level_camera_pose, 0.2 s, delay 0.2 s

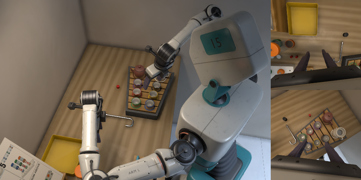R 78 987 844, -18 96 20, 78 1 63, 80. L -169 1021 576, 0 100 0, 2 0 100, 56. Base. Camera 1159, 0 78 63, 100 1 0
R519747461482596520578501563080 L458755394500600500502500600056 B500500500

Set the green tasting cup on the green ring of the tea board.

R540742472493599508578500562080
